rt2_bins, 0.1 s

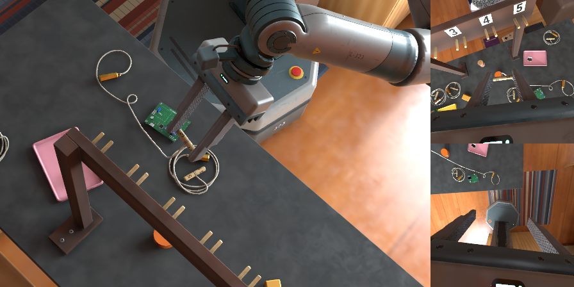R 437 72 575, 0 0 -100, 0 -100 0, 128. L 619 490 333, 51 1 -86, 1 -100 -1, 49. Camera 927 816 1322, -32 -27 -91, -81 58 11

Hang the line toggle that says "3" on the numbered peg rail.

0 128 128 128 128 128 128 0 133 141 135 127 128 136 167
